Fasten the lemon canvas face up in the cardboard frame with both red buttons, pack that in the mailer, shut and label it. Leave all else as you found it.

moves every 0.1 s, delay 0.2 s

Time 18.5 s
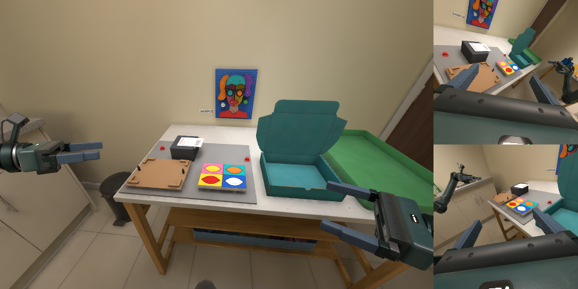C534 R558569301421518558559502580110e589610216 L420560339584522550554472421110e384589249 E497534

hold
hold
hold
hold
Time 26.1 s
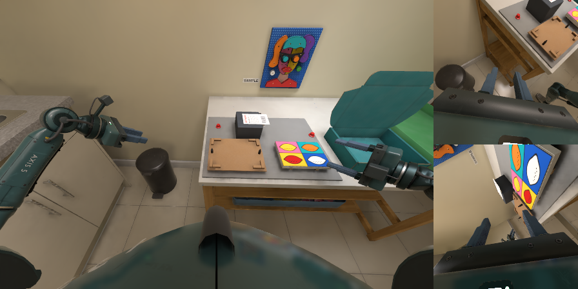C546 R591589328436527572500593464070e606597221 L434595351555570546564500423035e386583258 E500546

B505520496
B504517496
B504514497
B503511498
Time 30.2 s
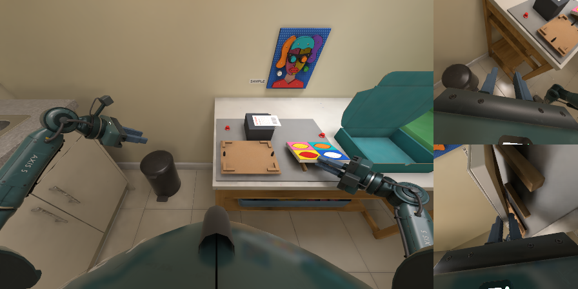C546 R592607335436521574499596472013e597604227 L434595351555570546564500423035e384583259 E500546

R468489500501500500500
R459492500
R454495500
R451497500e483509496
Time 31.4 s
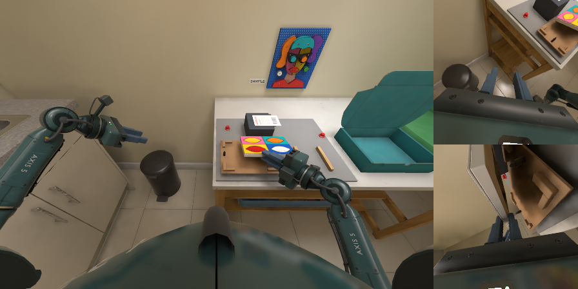C546 R540601336436521574499596472013e581611224 L434595351555570546564500423035e384583259 E500546

R479501500
R487501500
R494501499
hold
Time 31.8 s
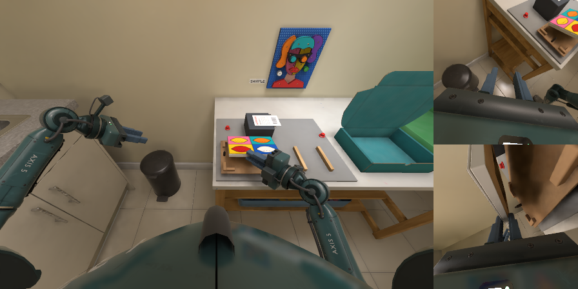C546 R528602336437521574499596472013e572613226 L434595351555570546564500423035e384582259 E500546

hold
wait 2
R500501498499499500500
R499503495
R499506495498500501500
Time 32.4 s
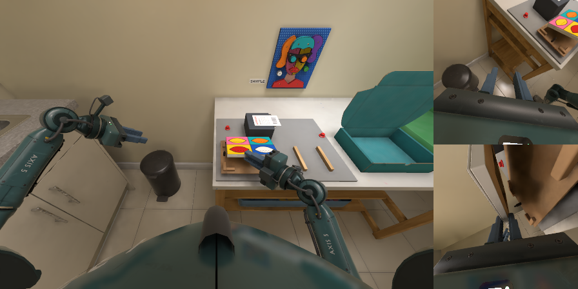C546 R527602336436521574499596472013e571613225 L434595351555570546564500423035e384583259 E500546

R499508496
R500508498
R500507499
hold
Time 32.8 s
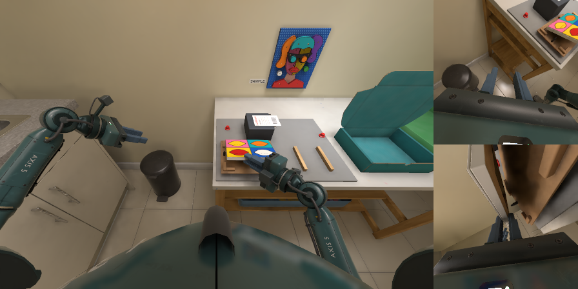C546 R527604334436522573499595470013e571613224 L434595351555570546564500423035e384583259 E500546

hold
hold
R500500501497500500510
R500500501495500500518
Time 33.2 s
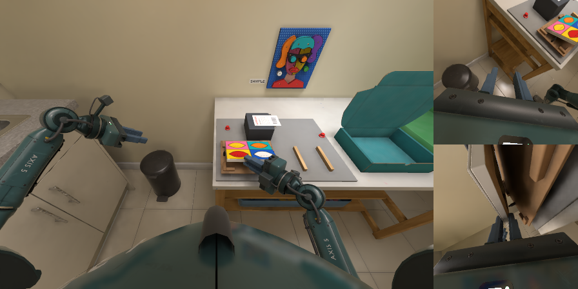C546 R527606334436522574498595470013e571613223 L434595351555570546564500423035e384583259 E500546

R500499502492500499500
R500498503490500499516
R501498504487500500500
R501500504485500500509
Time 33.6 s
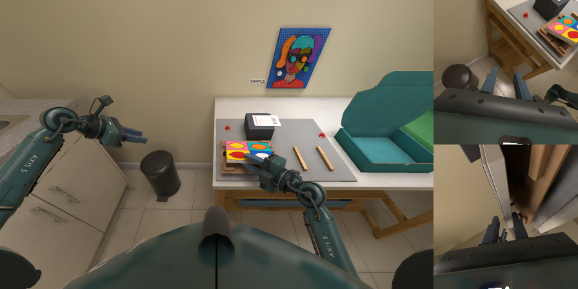C546 R527606334436527572498593464031e571613225 L434595351555570546564500423035e384583259 E500546

R500500504485500500500
R500501504484500500508
R500502505482500500500
R500503506482500500500
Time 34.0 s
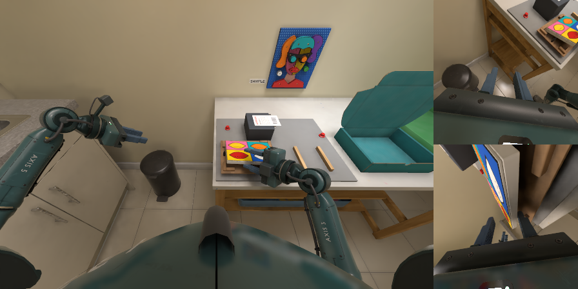C546 R527606336436541565498584446048e570614234 L434595351555570546564500423035e384583259 E500546

R500504505482500500500
R501505503481500499500
R501506502481500499500
R500506501482500500500
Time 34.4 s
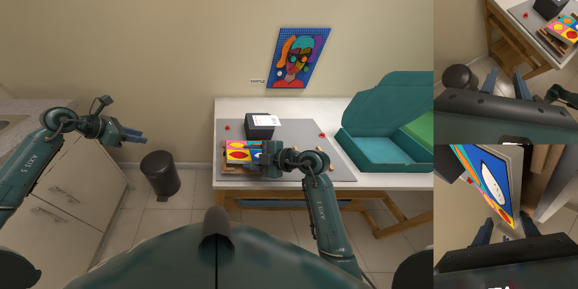C546 R527607338435556552498567425056e570613246 L434595351555570546564500423035e384583259 E500546

R500505498487500500500
R500502496494500500500
R500500494498500500500
R500499492
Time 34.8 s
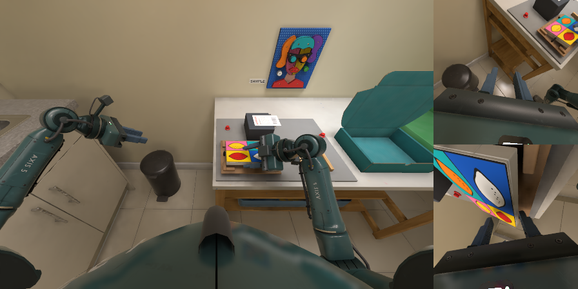C546 R527609338435567536498546411056e571611256 L434595351555570546564500423035e384583259 E500546

R500495488
R500490485
R500489485
R500491488
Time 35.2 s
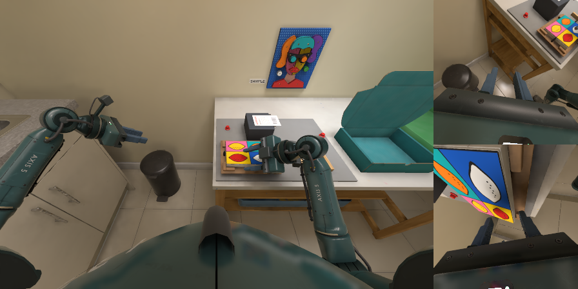C546 R527608335435568535498544410056e571611254 L434595351555570546564500423035e384583259 E500546

R500495494
R500498498
hold
hold
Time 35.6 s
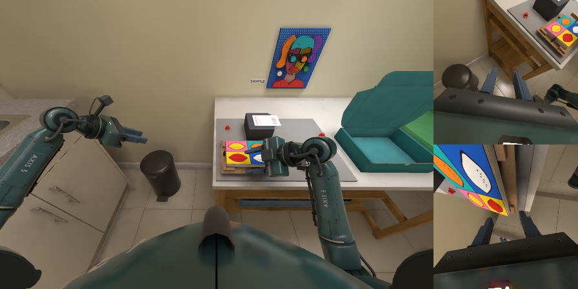C546 R527605330435568535498544410056e572612252 L434595351555570546564500423035e384583259 E500546

R503501504
R506503507
R510505511
R512506513
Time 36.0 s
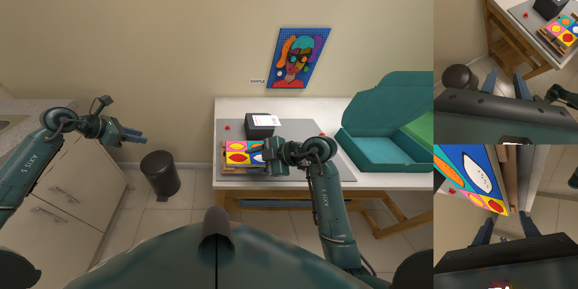C546 R528605331435568535498544410056e572612253 L434595351555570546564500423035e384583259 E500546

R511506513
R509505511
R506503508
R503502507
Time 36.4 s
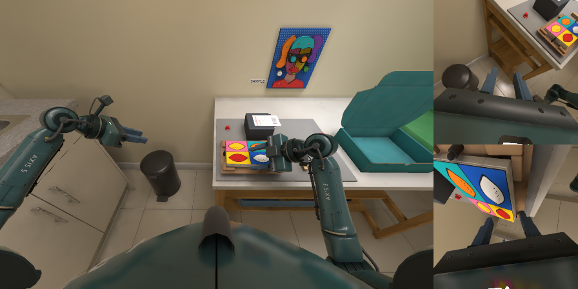C546 R532607336435568535498544410056e574611255 L434595351555570546564500423035e384583259 E500546

R502502505
R502502503
R501500499
R500497494
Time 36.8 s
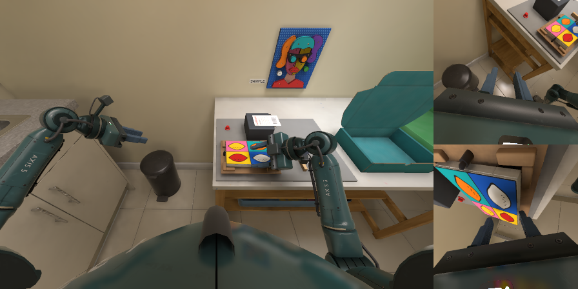C546 R534608338435568535498544410056e575610256 L434595351555570546564500423035e384583259 E500546

R500496490
R500497491
R500499495
R500500498
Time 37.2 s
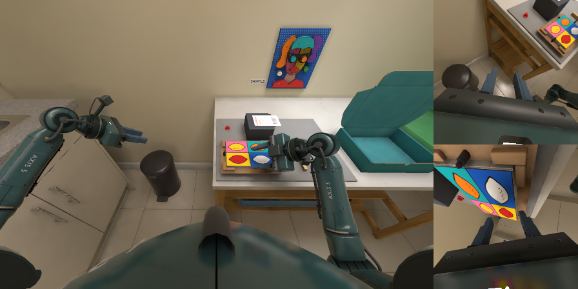C546 R534607336435568535498545410056e575610255 L434595351555570546564500423035e384583259 E500546

hold
hold
R502496501 L507501504500499500500
R505493502501499498479 L515502508500498500500
R514492507503497493500 L527504514500497500500
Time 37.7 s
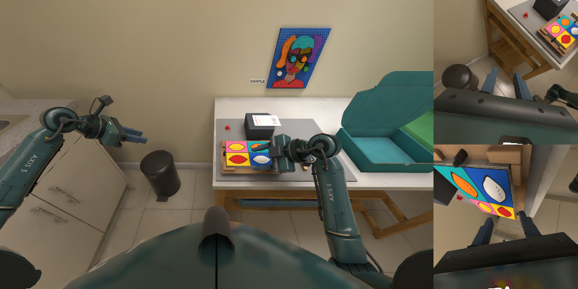C546 R534607335435568535498544410056e575610254 L434595351555570546564500423035e384583259 E500546

R524493512504494489500 L537505519500496500500
R536497517506492484500 L544506523500494500500
R543502520508491481500e527483516 L546507524500494500500
R547504522509490479500e527482514 L546507524500494500500
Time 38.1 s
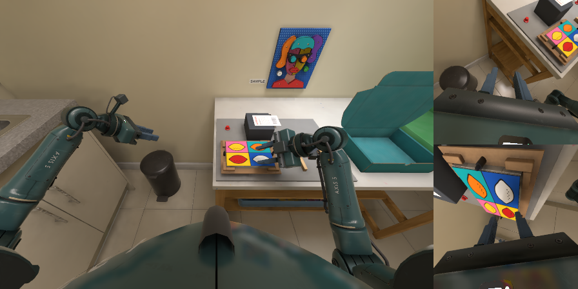C546 R540604337440572535506547412035e580608259 L444597357553570548567500426035e390585266 E500546

R548504523509489478500e527481512 L546506524500494500500
R549504523509489478500 L547506525500494500500
R548503523509490478500 L547507525500494500500
R548503523509490478500 L546507524500494500500e543503522
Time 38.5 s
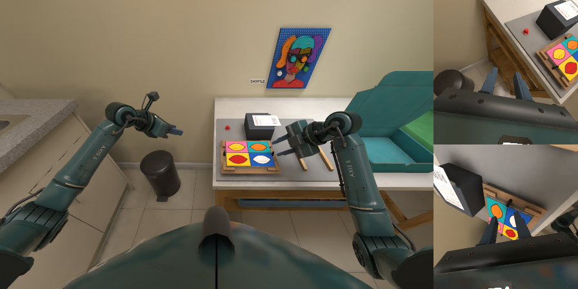C546 R559605346458583537534552422035e592600265 L464600367548571552574500432035e404589278 E500546

R548502523510489478500 L546507524500494500500
R548502523509489478500 L547507524500494500500
R548502524509490478500 L547507524500494500500
R547502524509490479500 L546507524500494500500
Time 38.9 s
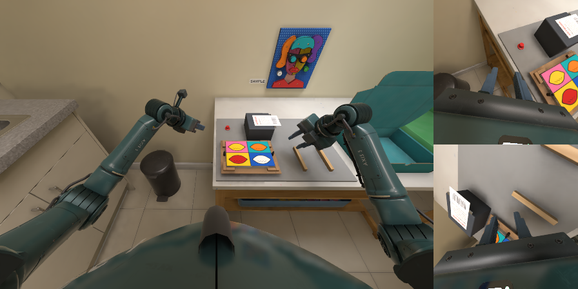C546 R579606356479588543562546436035e602591268 L484603378543571556579500439035e422590288 E500546

R547501524510489479500e510490499 L544507523500494500500
R547500524510489478500 L537506519500495500500e529480516
R546500523509489478500 L528505514500496500500e517478515
R544500522508490479500 L516503510e511484510
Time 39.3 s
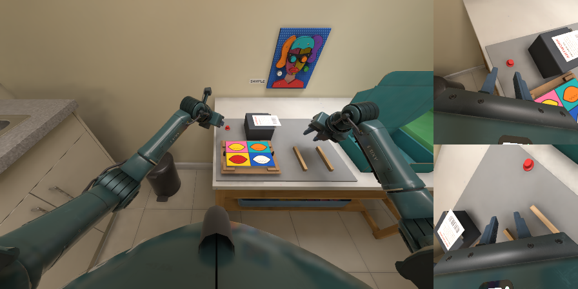C546 R600607367499585553583530453035e608585268 L504606388538571559584500446035e441585296 E500546

R540500521508491481500 L507502505e506494503
R529500516507493486500 Le501499500
R518499510505495491500
R509499505502498495500
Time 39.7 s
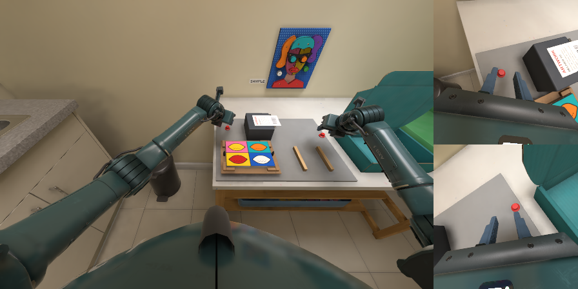C546 R619607376515575564595507469035e611582268 L513607393536571561586500449035e447578301 E500546

L500501500
hold
hold
hold
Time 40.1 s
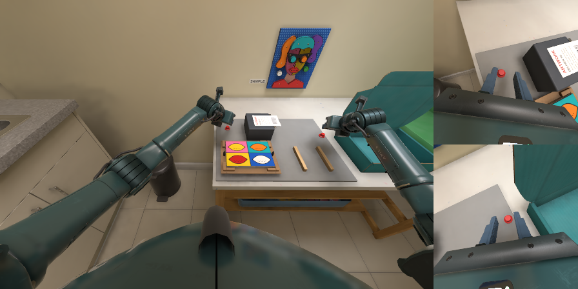C546 R624607379519571568596500473035e612581269 L512608393536571560586500449035e447578301 E500546

R500506502 L501505502
R501512505 L501511505
R502518507 L502518509
R503520508 L503521511
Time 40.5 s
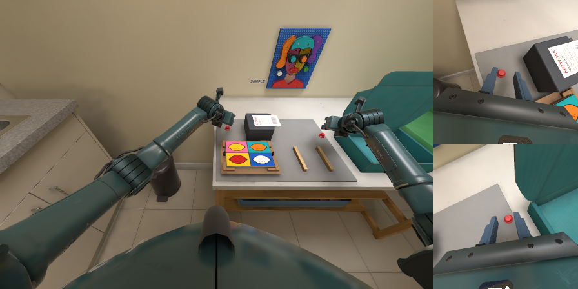C546 R624609380519571568596500473035e612581269 L513609393536571561586500449035e448578301 E500546

R502520507 L504521509
R502516506500499500465 L503517506e506493503
R500511504 L501512504
R500506502 L500508503
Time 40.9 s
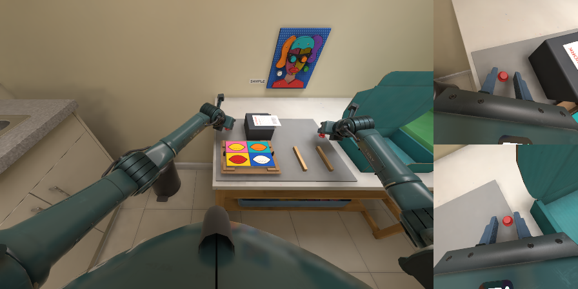C546 R625617383519571568596500473035e609582271 L514618397536571560586500449035e453576301 E500546

R500503500 L501504501
hold
hold
L500500500500499500465
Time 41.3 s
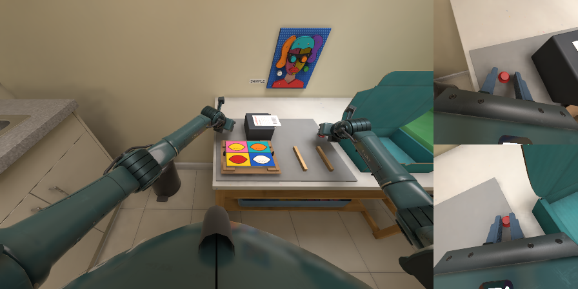C546 R625619383518571568597500474016e608583272 L514620398536571561586500449035e454574302 E500546

hold
hold
hold
hold
hold
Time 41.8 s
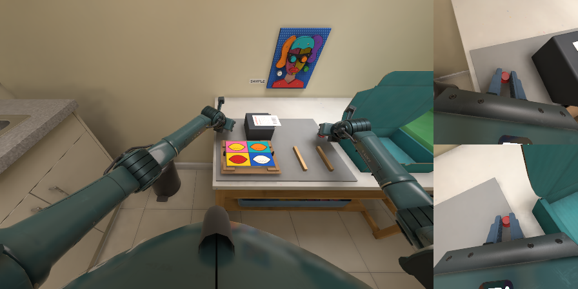C546 R625619383518571568597500474016e608583272 L514620398535571561587500450018e454575302 E500546

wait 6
R501496500 L500495500
R501490500 L500489500
R499479500 L500479499
R497474498500499500500 L499474497500501500500
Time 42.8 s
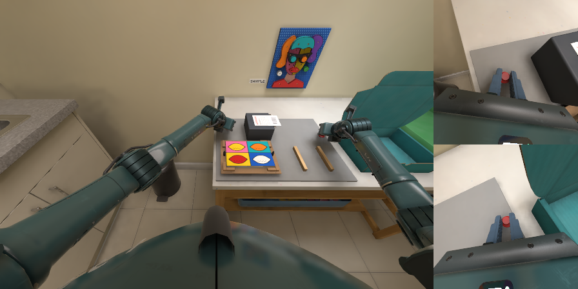C546 R625618383518571568597500474016e608583272 L514619398535571561586500450017e454574302 E500546

R490475493500494500500 L497474488500504500500
R481481488500488500500 L495479478500507500500
R470489482500482500500 L491487465500510500500
R462496478500477500500 L489494454500513500500
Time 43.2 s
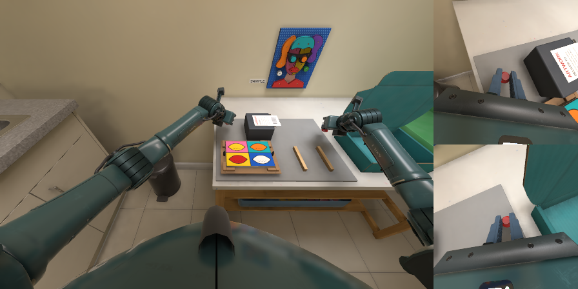C546 R622608381515571569598500480016e611580271 L513609395538571560585500447017e449574303 E500546

R458499475500475501500 L487498448500515500500
R457499474499474501500 L487499446500516500500
R457499474499473500500e508498483 L487499445499516500500
R457500473500473500500 L487499446499516500500
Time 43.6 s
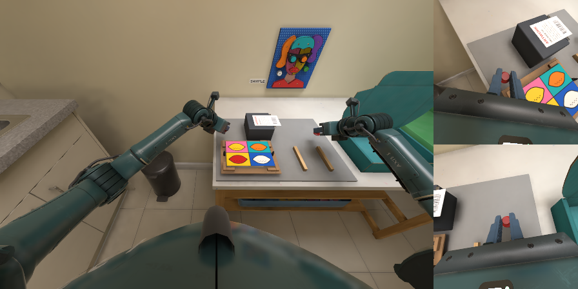C546 R606606372491571570599500513016e617579262 L509605375548570552573501432017e432582298 E500546

R457500473500474501500 L488499449499515500500
R458499473500474501500 L489499454500514500500
R458499472499474500500 L492499465500510500500
R458499472499474500500 L495500478499507500500
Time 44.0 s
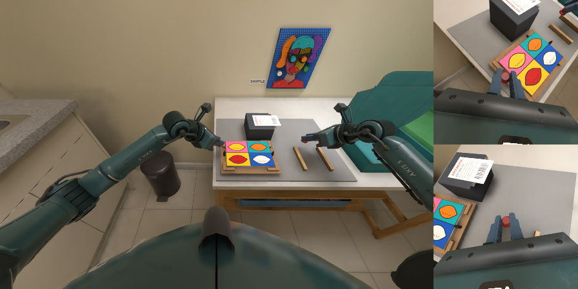C546 R588605361465571562587500550016e620578255 L503605353558571540556500417017e415586289 E500546

R461499473500475500500 L498501489
R464499475500477500500
R473499481499483500500
R483499488499489500500
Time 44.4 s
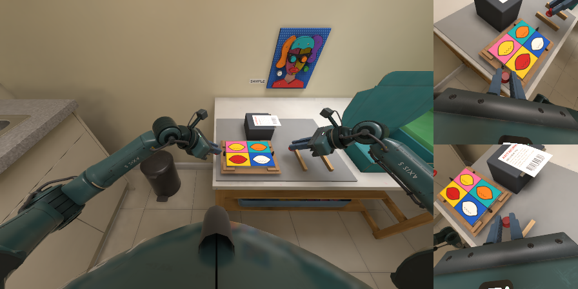C546 R570605349445571545563499578016e621577254 L501604345561571534549500413017e408586285 E500546

R491500494
R497500498500498501500
R500500500
hold
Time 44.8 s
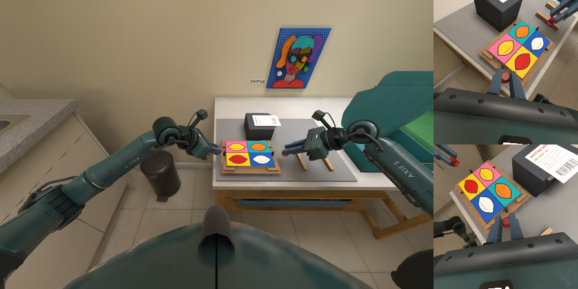C546 R564604344439571536551500586016e620578255 L501604345561571534549500413017e408586285 E500546

hold
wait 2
R495499503 L505502504
R489499507 L510504508
R484500510 L514506511
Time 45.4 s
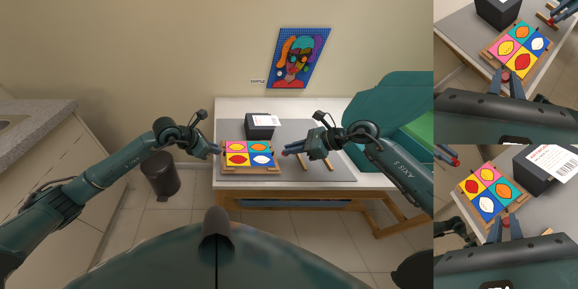C546 R564604344439571536551500586016e620578255 L501604345561571534549500413017e409586285 E500546

R482501511 L515507512
R486502509 L512507510
R491504506 L508506506
R495506503501500500500 L504507503
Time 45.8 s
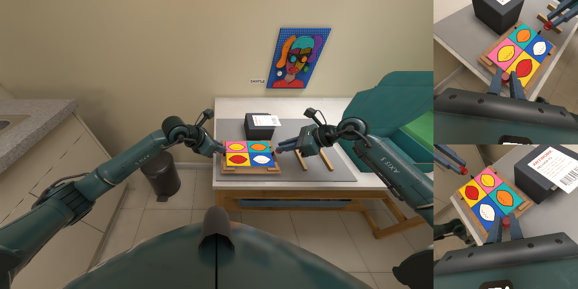C546 R558604348439571535551501586016e617580260 L507607349561571534549500413017e414587288 E500546

R498508501 L501508501
R500508500 L500508500
R501506500 L500506500
hold
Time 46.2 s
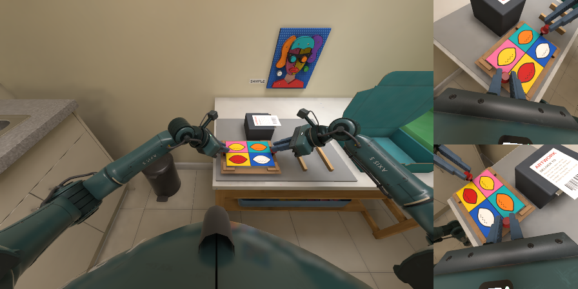C546 R555607350439570536551500586016e615582262 L509610351561571534549500413017e417588288 E500546

R500501500
hold
hold
hold
R500500500500500500514 L500500500500500500513
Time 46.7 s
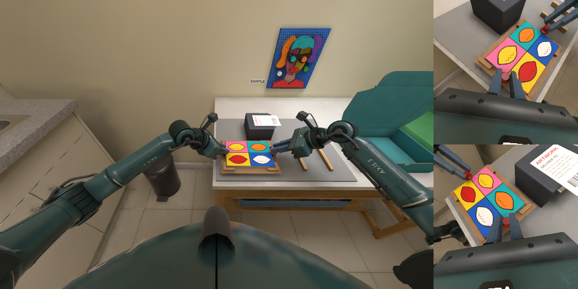C546 R555608350439570536551500586016e615583261 L509611351561571535549500413017e417588288 E500546

hold
hold
hold
R500500500499499499500 L500500500500501501500
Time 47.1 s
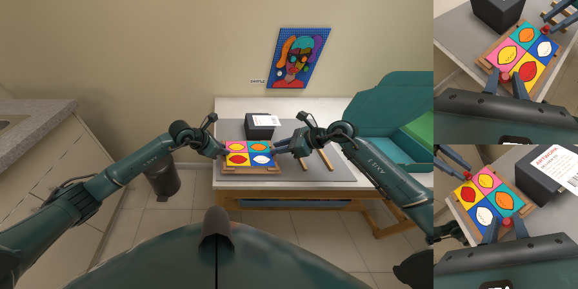C546 R555608350439570536551500586030e615583261 L509611351561571535549500413030e417588288 E500546

R500500499499498497500 L500500500500502502500
R500500499498495493500 L500500499499505506500
R501501499497491488500 L500500499497510512500
R501502500496487485500 L500501499496513516500
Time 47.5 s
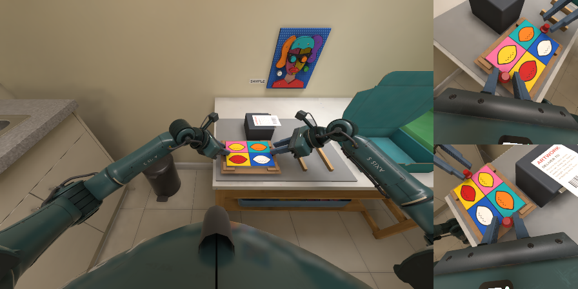C546 R555609349440573534549499587030e614582262 L509612351560572533547501412030e417588288 E500546

R501502499495486483500 L500501499495514517500
R502502499495486482500 L499501498495515517500
R503502499495486482500 L498501498495515517500
R502502500495485483500 L498502499496514517500
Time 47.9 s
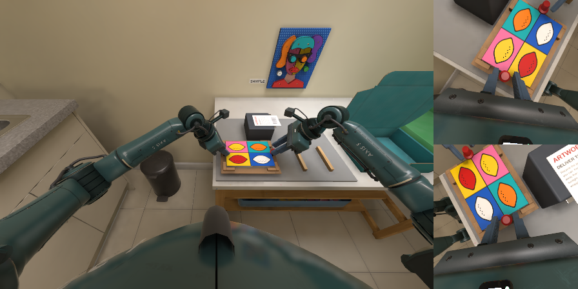C546 R555609349453586519531496595030e612578271 L509612350547586518529504404030e422580296 E500546

R503502500495485483500 L499502499496514518500
R503502500496488484500 L499501499496513516500
R502501500497491488500 L499500500497510512500
R501500500498494493500 L498500500498506507500
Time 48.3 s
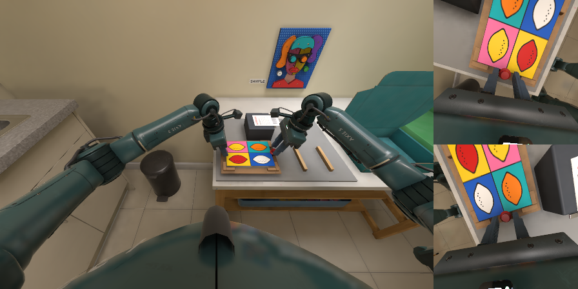C546 R557611349474596504508498600030e607574282 L508612350526597504507502400030e432571304 E500546

hold
R500500500500499499500 L500500500
hold
hold
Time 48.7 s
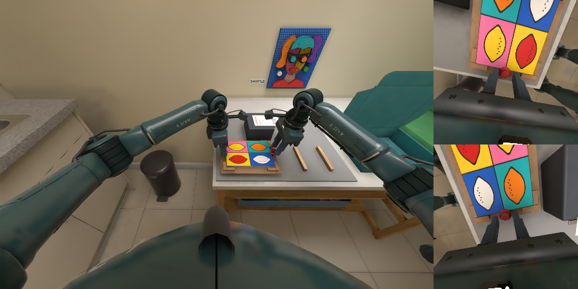C546 R557611349482598500501500600030e604572286 L507612350517598499499500400030e437567307 E500546

hold
R499501500500500500470 L501500500500500500470
R498502500 L501501500
R498502500 L501501500
R498502500 L501501500
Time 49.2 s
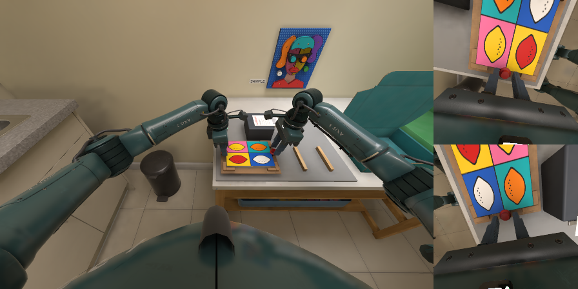C546 R557611349483599500501500600025e604572287 L508612350518598500499500400024e438567307 E500546

R498502500
R498503500 L501501500
R498506500 L501504500
R498509500 L501508500
R498514500 L501512500
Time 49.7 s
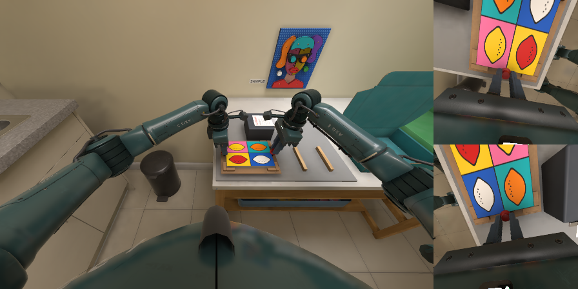C546 R556611349483599500501500600016e603572287 L508613350517598500499500400017e438567307 E500546

R498518500 L501516500
R499518500 L501517500
L501517500
R499510500 L501513500
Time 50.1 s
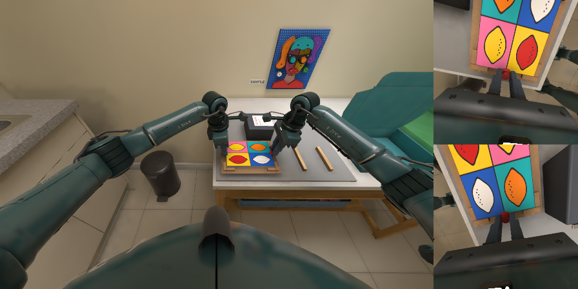C546 R556613350483598501501499600017e604573287 L508614351518598501499501400017e438567307 E500546

R499504500 L501507500
R499497500499500500500 L501499500e502503499
R499490500 L501493500e502500500
R500487500 L501489500
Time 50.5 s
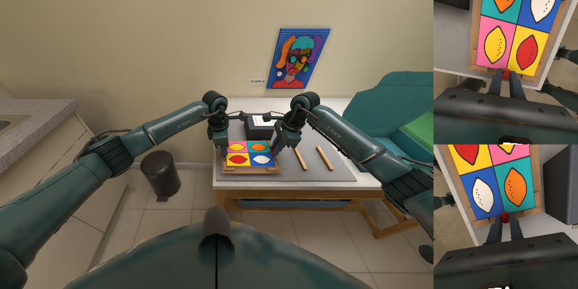C546 R556613349483598500501500600016e603573287 L508613350518598500499500400017e438567307 E500546

R499489500 L500490500
L500495500
R499498500
hold
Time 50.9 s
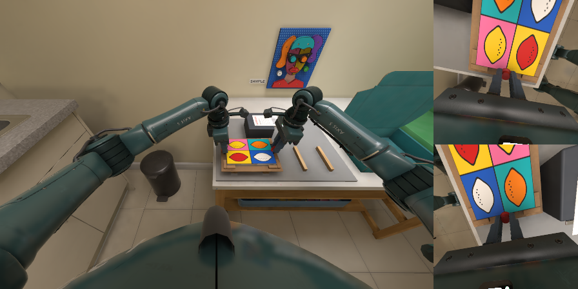C546 R556609349483599500501500600016e604571287 L508610350518598500499500400017e438567307 E500546

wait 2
R497496499 L498497499
R493492498 L494493498
R486488497e493502505 L487488496
R479485495e491501507 L480486494
